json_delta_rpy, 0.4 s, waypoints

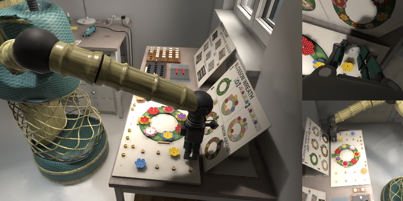R 892 -399 47, 0 0 -100, 12 -99 0, 40. Camera 856 -939 694, -17 77 -61, 98 22 0

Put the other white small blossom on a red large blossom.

{"arm": {"position": {"x": -0.2, "y": -0.2, "z": 4.9}, "rotation": {"roll": 0.1, "pitch": 0.2, "yaw": 0.0}, "grip": 0.34}}
